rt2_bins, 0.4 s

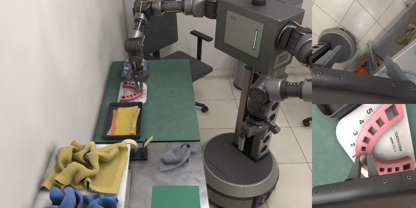R 476 -418 47, 0 0 -100, 63 -78 0, 16. L 379 328 149, 0 -1 -100, 99 -14 0, 108. Base. Camera 1190 850 1096, -42 -65 -63, -82 58 -5

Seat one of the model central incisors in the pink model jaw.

0 128 128 125 128 128 128 255 128 128 128 128 128 128 5 128 128 128
